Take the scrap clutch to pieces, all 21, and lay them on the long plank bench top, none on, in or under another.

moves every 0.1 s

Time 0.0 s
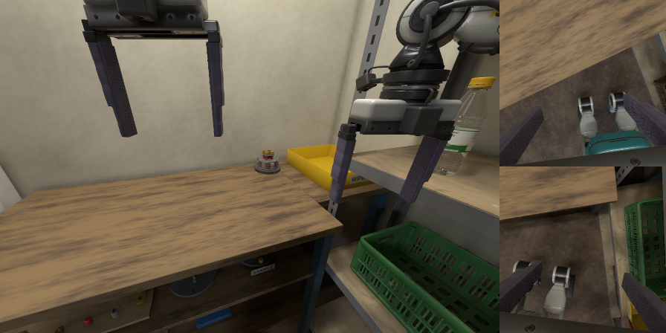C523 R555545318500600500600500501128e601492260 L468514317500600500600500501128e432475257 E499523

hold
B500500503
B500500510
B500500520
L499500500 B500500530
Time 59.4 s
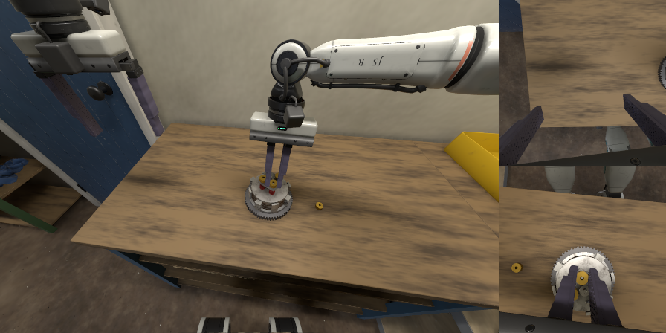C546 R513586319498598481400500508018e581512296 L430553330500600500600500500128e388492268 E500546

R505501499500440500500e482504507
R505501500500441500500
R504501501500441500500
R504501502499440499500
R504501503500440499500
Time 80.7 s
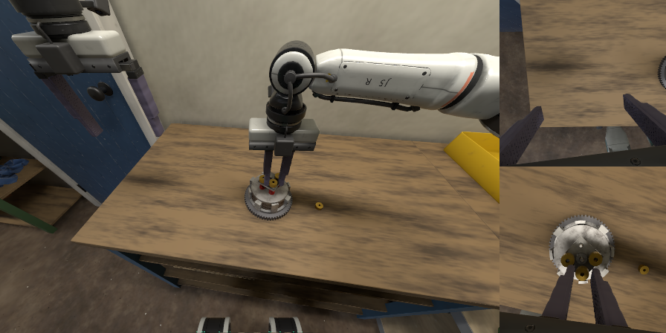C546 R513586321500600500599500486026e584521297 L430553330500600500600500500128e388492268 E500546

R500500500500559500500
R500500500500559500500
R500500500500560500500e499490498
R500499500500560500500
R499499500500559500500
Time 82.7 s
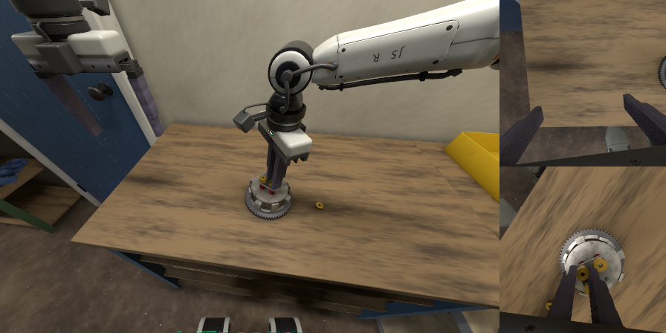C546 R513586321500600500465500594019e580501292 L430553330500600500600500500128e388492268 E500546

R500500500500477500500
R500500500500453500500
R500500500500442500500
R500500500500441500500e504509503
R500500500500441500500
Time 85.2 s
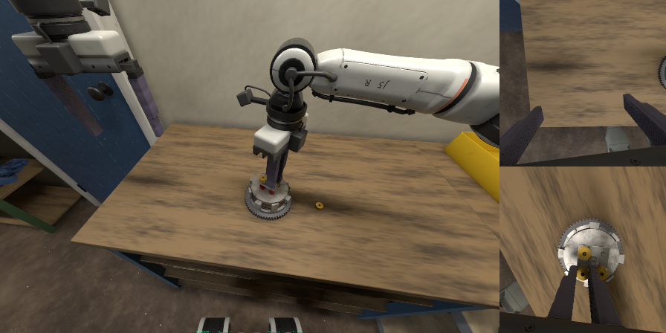C546 R513585321499600500557501582018e584524298 L430553330500600500600500500128e388492268 E500546

hold
hold
hold
R503493500500509500500
R506487500500520500500
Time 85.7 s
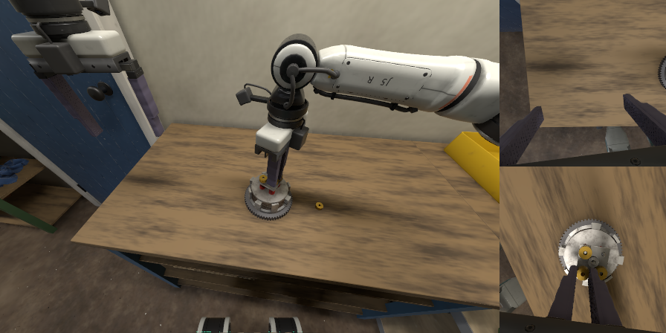C546 R514583321500600500561500579018e585523298 L430553330500600500600500500128e388492268 E500546

R513489500500535500500
R516495499500548500500
R518499499499554500500e516492491
R517500499499555500500
R517499499500555500500
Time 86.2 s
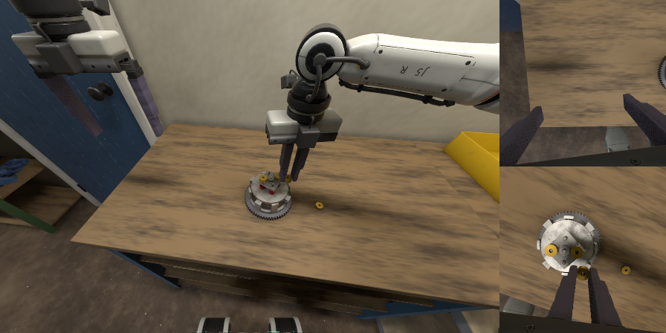C546 R522581320500600500600500499018e592519294 L430553330500600500600500500128e388492268 E500546

R518500499500555499500
R518501499499555500500
R518503499499556500500e514495490
R518506499500556500500e513495490
R517511499500555500500e514499490
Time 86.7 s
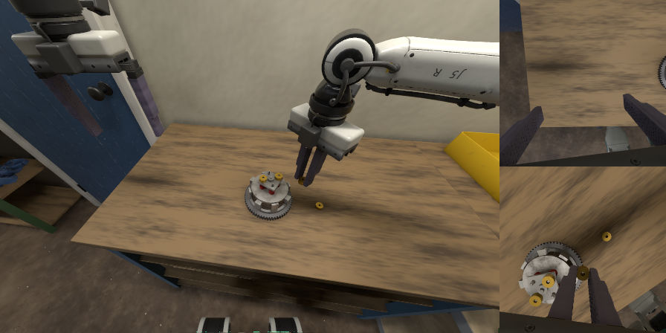C546 R532583320500600500549500413018e600517289 L430553330500600500600500500128e388492268 E500546

R517520499500554500500
R517529499500551500500
R512538500500539500500
R507543500500524500500
R503540500500512500500
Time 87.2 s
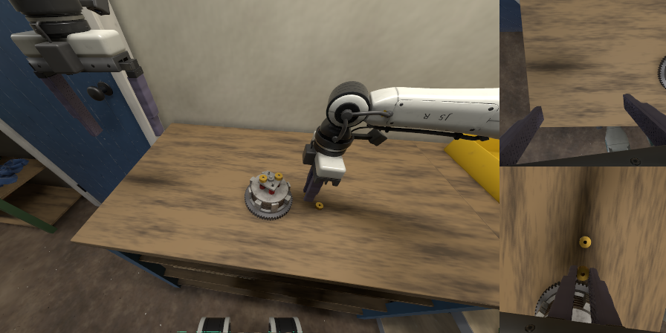C546 R539602320500600499480499402018e605524286 L430553330500600500600500500128e388492268 E500546

R501533500
R500522500
R500513500501500500510e499501501
R500506499e500499500
hold
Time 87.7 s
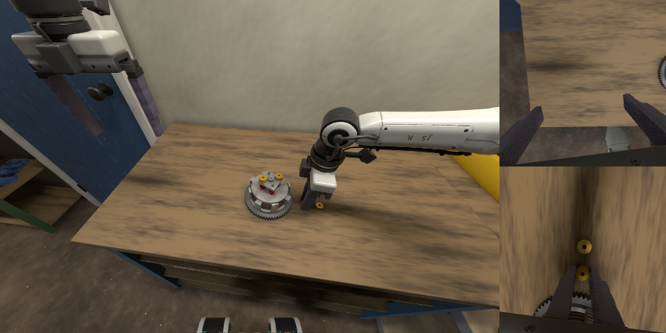C546 R539611319500600500478500402029e605528287 L430553330500600500600500500128e388492268 E500546

hold
hold
hold
R500484500
R499467501500502500500
R496454501499511499500
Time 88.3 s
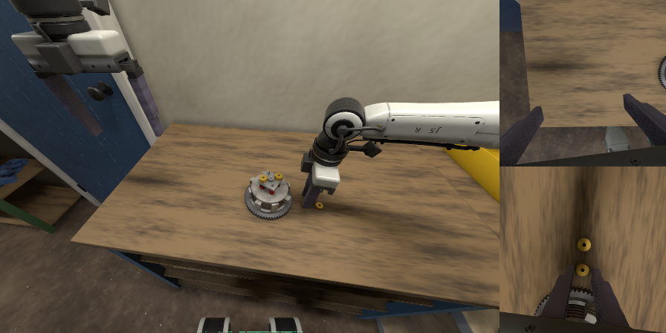C546 R539604320499600500477500403028e606525286 L430553330500600500600500500128e387492268 E500546

R493450501499522498500
R487454502498536497500e483471505
R481464502498549497500
R479476502497556497500
R479485502497558498500
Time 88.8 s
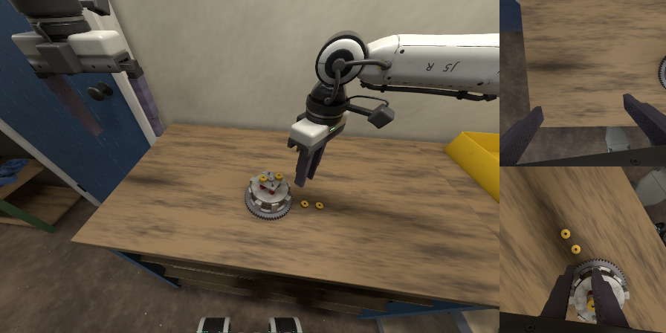C546 R531582321503600496418500443028e596512289 L430553330500600500600500500128e388492268 E500546

R478492503497557499500
R477496503496557500500e483490505
R477498503496557501500
R477499503497558501500
R477500504497558502500
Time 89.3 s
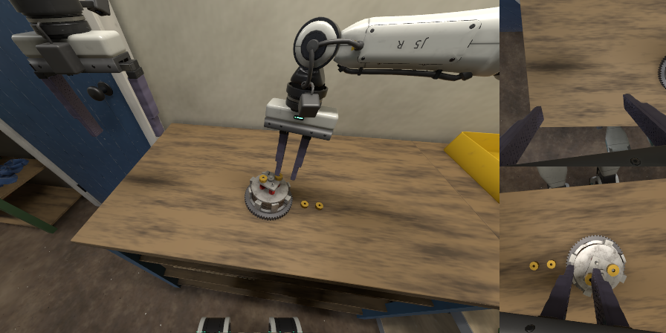C546 R519580322494599489412500547028e588507292 L430553330500600500600500500128e388492268 E500546

R476500505497557503500
R476500505497557503500e494487497
R477500505498556503500
R481499505499548503500
R486500504500538503500
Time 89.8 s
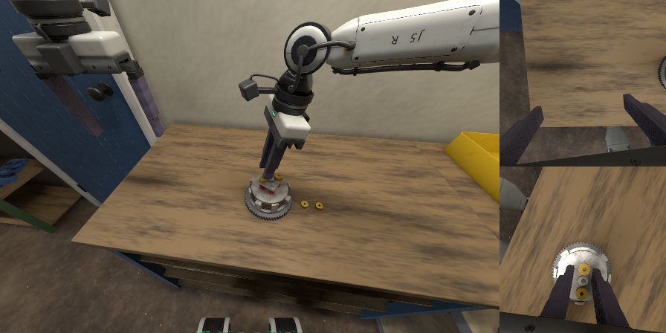C546 R506580325481598499494500600028e584501290 L430554330500600500600500500128e388492268 E500546

R492500503500522502500
hold
hold
hold
R500507500
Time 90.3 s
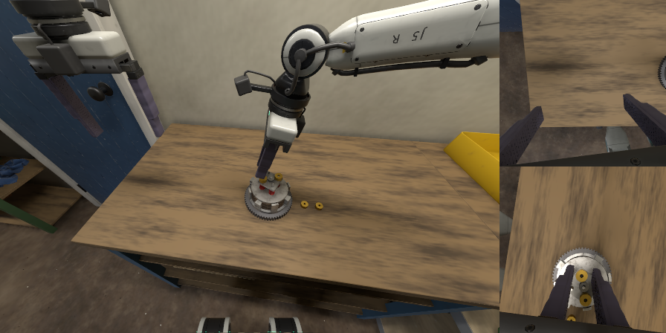C546 R504580326480598502513500599028e583499290 L430554330500600500600500500128e387492268 E500546

R500514500500500499500
R500516500
R500512500
R500507500
R500503500
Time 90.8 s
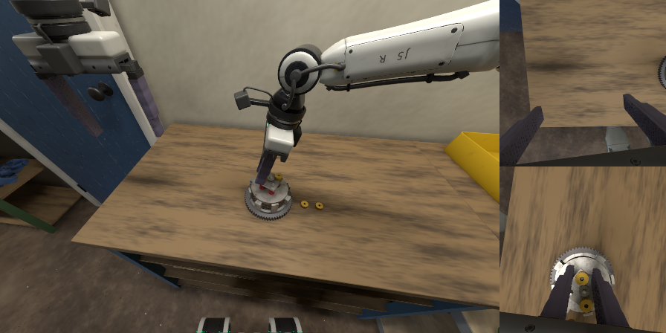C546 R504586326481598502513500599028e582502291 L430554330500600500600500500128e387492268 E500546

hold
hold
R501500500500500500472
hold
R500500500
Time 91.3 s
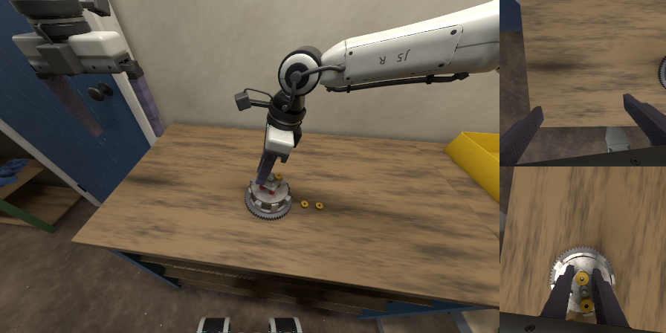C546 R504587326481598502513500599028e582502291 L430554330500600500600500500128e387492268 E500546

hold
hold
hold
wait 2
R499500498500475500500
R500500496500450500500
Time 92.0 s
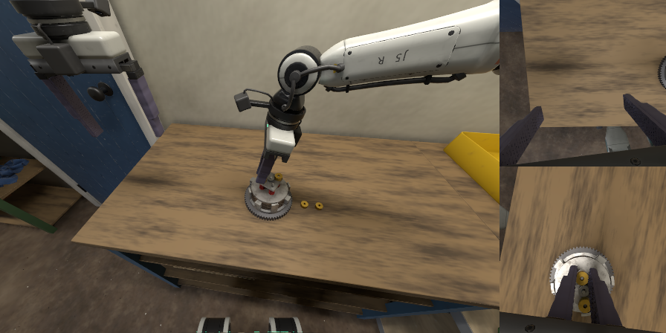C546 R504587325481598500499500600018e582503292 L430554330500600500600500500128e387492268 E500546

R501500496500441501500
R502500496500441501500
R502500496500441500500
R503500497500440500500
R504500498500440501500
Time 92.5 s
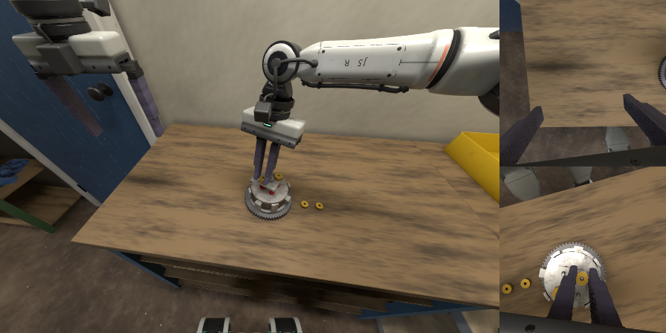C546 R506587324492598482410500543018e576514298 L430554330500600500600500500128e387492268 E500546

R504500499500440501500e480505506
R505500499500441500500
R505500501500440501500
R504501502500440501500
R504501503500441500500
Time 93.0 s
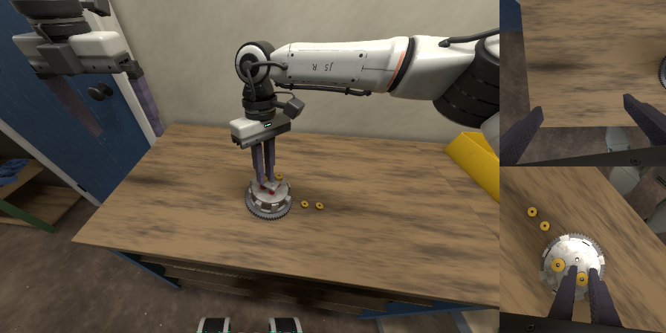C546 R508586324513598485422500437018e567516301 L430554330500600500600500500128e388492268 E500546

R503501504500441500500
R502501504500441500500
R501501505500441500500
R500501505499441500500e508497498
R499501505499441500500
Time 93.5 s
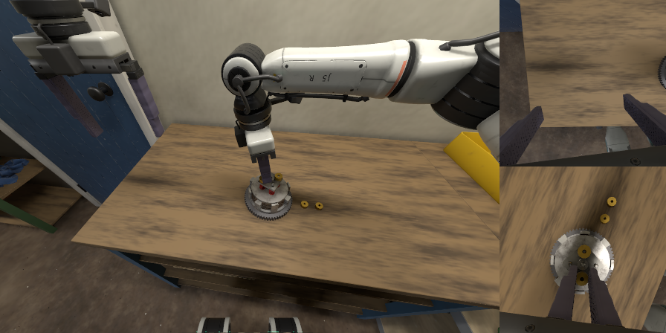C545 R509586326519598505522500403018e567516301 L430554330500600500600500500128e387492268 E500546

R498501504500441500500
R498501504500441500500
R497501503499441500500
R496501502499441499500
R496501501500441499500
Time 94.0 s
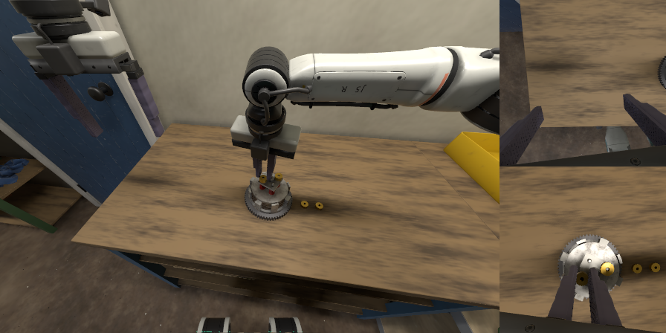C546 R507586328504598519597500478018e578518299 L430554330500600500600500500128e387492268 E500546

R496501500500441500500
R496501499500441500500e519509495
R497501498500441499500e515509496
R497501497500444499500
R499501498500465500500
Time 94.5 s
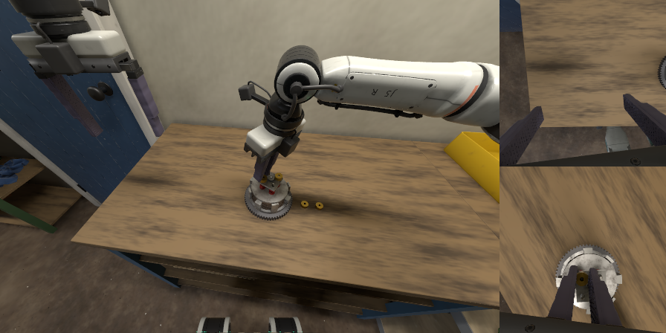C546 R505586327485598513564500577018e587524297 L430553330500600500600500500128e387492268 E500546

R500501499500488500500
hold
hold
R501500500500500499510
R501499500500505499508
R502499502500525499500
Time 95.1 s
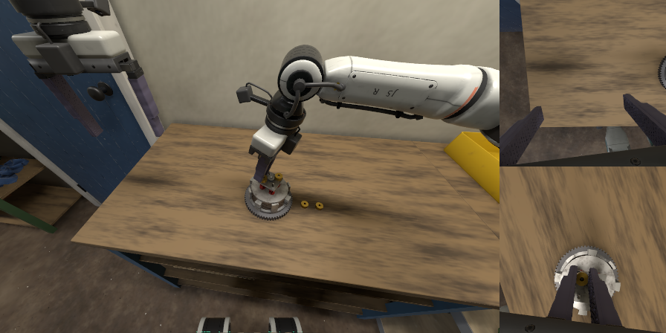C546 R505586327483598512558500581018e588524297 L430553330500600500600500500128e388492268 E500546

R503499503500547500500
R504499502500557500500e485486503
R504499501500559500500e480485504
R504499501500560500500e478487504
R504500500500560500500e477490504
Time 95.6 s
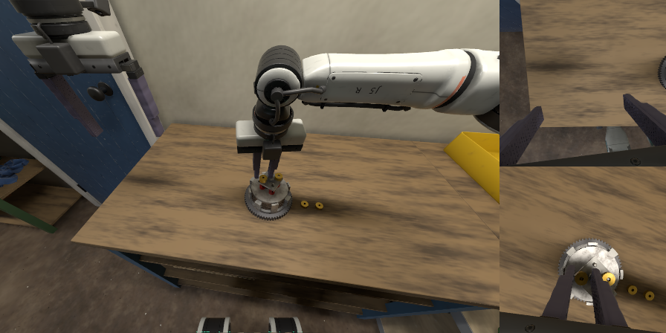C546 R507586328501598520600500494026e579518298 L430553330500600500600500500128e388492268 E500546

R504500498500559500500e477492504
R504500498500559500500e479493503
R503500497500559501500e481496503
R502500496500559501500
R502501495500559500500
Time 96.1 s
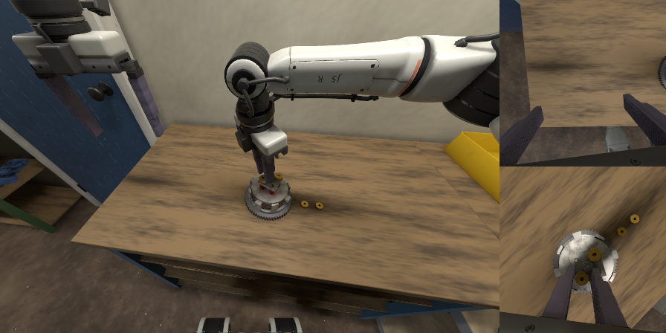C546 R509586326518598507538500408026e568515300 L430554330500600500600500500128e388492268 E500546

R501501495500559500500
R499500496500559500500
R499500496500559500500
R498500496501559500500
R497500497501559500500e507496498
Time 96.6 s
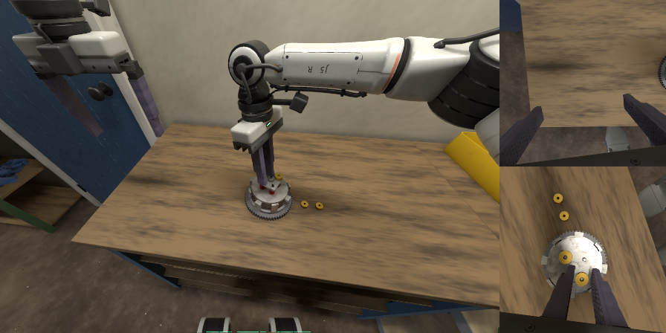C546 R508586324515598487434500425026e566516301 L430554330500600500600500500128e387492268 E500546

R496499498500559500500
R495499499500559500500
R496501500500559500500
R496501500500559500500
R496500501500560500500
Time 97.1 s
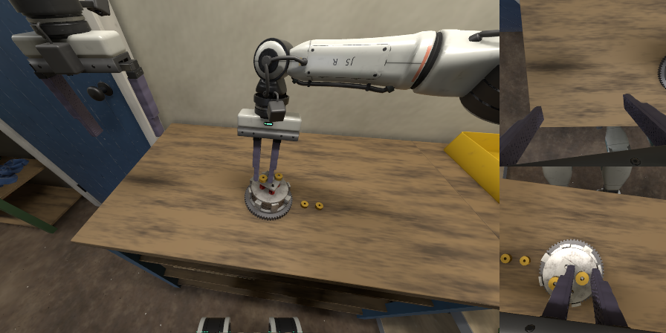C546 R506586323495598481404500527026e574514299 L430553330500600500600500500128e387492268 E500546

R496501502500560500500e520487490
R497501503500559500500e516483489
R497500504500559500500
R498500504500559500500
R500500504499555500474
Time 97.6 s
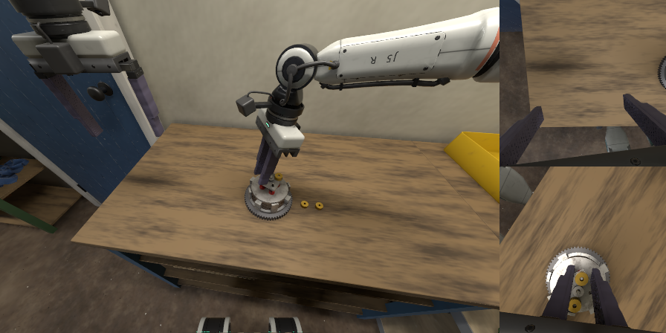C546 R504586325481598497483499598026e582505293 L430553330500600500600500500128e387492268 E500546

R500499503499534500500
R500500501500508500500
R500500498500477500500
R500500497500453500500
R501500496500443500500
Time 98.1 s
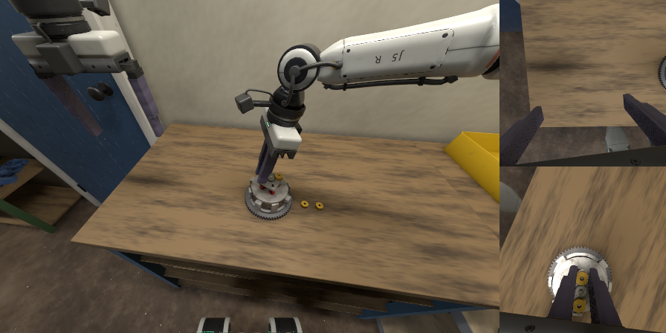C546 R505586325481598496477500597018e583506293 L430553330500600500600500500128e388492268 E500546

R502500496500441500500
R503500496500440500500
R503500497500440500500
R504500498500441500500
R504500499500441500500e479505506
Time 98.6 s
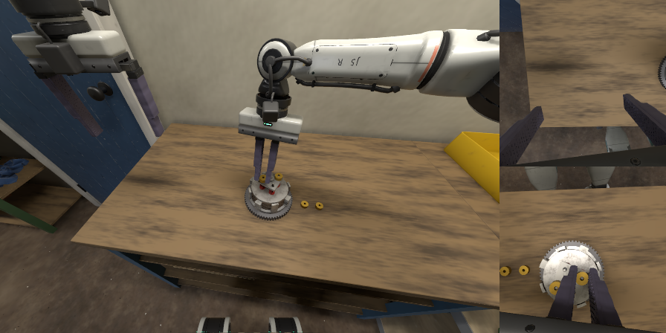C546 R506586323496598481402500522018e574514299 L430553330500600500600500500128e388492268 E500546

R505500500500441500500e481504505
R505500500500441500500e484503504
R505500501499441500500e485501503
R504501502499440500500
R503501503500440500500
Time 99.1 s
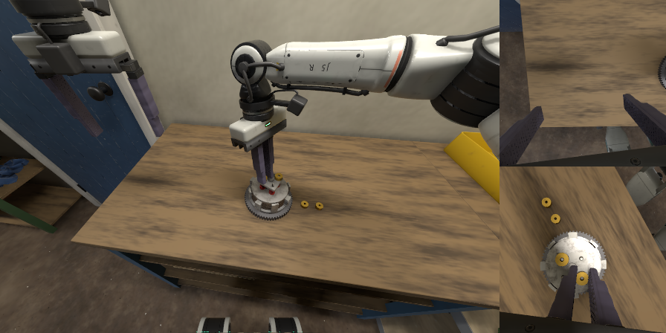C546 R508586324515598488438500422018e566516301 L430554330500600500600500500128e388492268 E500546

R503501504500441500500
R502501504500441500500
R501501504500441499500
R500501504500441499500
R499501504500441500500e515499497
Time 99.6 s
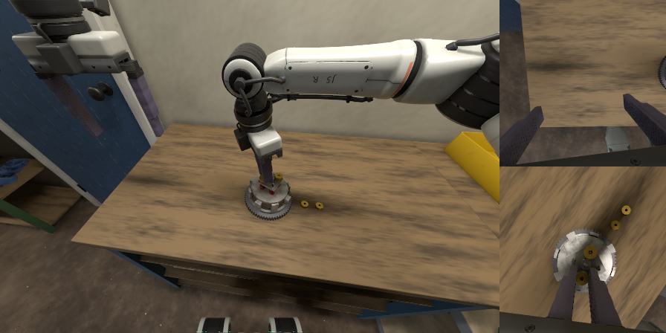C546 R508586326518598509544500410018e569516301 L430554330500600500600500500128e388492268 E500546

R498501504499441500500
R497501503500441500500
R497501503500441500500
R497501502500441499500
R496501501500441499500
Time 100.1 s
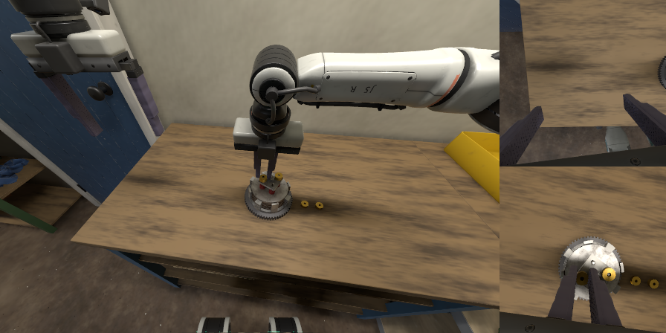C545 R506586328500598520600500500018e580519299 L430553330500600500600500500128e388492268 E500546

R496501500500441499500
R497501499500441500500e516509496
R497501498500445500500
R498501499500466500500
R500501500500488500500
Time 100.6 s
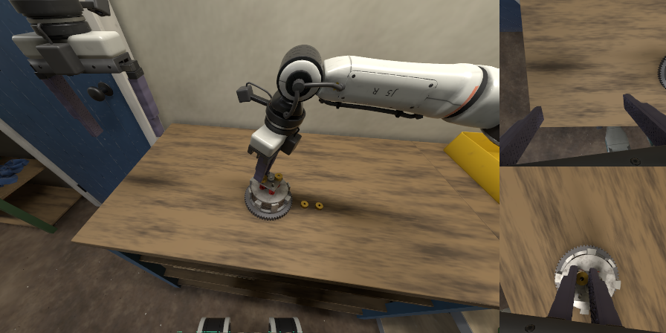C546 R505586327484598511557500582018e587524297 L430554330500600500600500500128e387492268 E500546

R500501501500498500500
hold
R500501501500500500510
R500500501500501500508
R500500501500505500500
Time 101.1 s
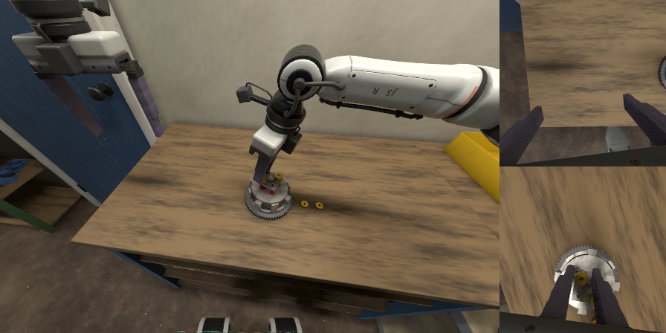C546 R505586327484598511557500582028e588524297 L430554330500600500600500500128e387492268 E500546

R501500501499525499500
R502499501499547499500
R503499501499557499500
R504500501498559499500
R504500501498560500500e481487503
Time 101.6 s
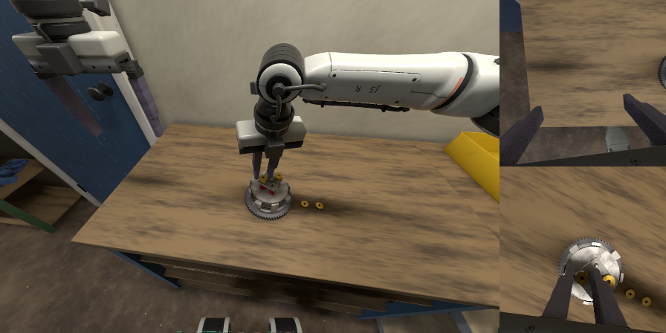C546 R506586327499599517600500506026e581520298 L430554330500600500600500500128e387492268 E500546

R504501499498560500500
R503500498498559501500
R502500497498559502500
R502500497499559502500
R501500497499559501500
